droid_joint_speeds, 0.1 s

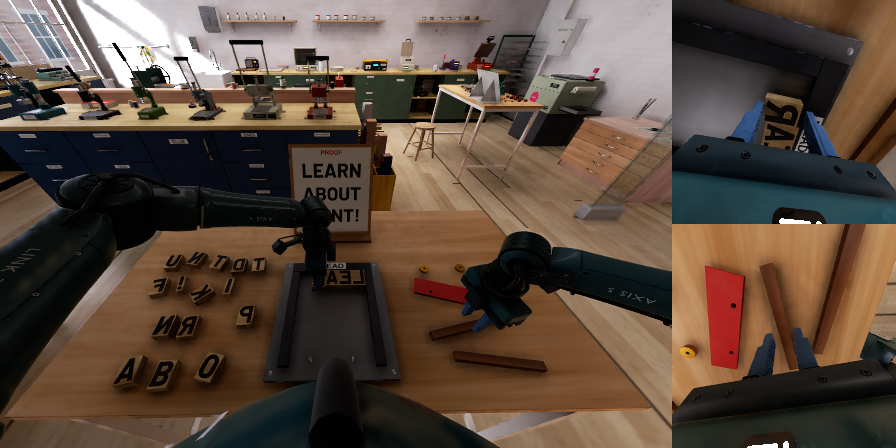R joints 66 72 -84 121 -106 79 -52, 359 -304 53, 0 0 -100, -98 -21 0, 27. L joints 88 16 -110 83 -89 70 -23, 482 46 41, 0 0 -100, 100 1 0, 55. Torso joints 475. Base. Head 0 40. Camera 114 0 533, 77 0 -64, 0 -100 0

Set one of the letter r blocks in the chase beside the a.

[0.00, 0.00, 0.00, -0.01, 0.00, 0.00, 0.00, 0.76, -0.03, -0.03, 0.01, -0.10, 0.01, 0.00, -0.07, 0.50, 0.000, 0.000, 0.000, 0.00, 0.00, 0.00]
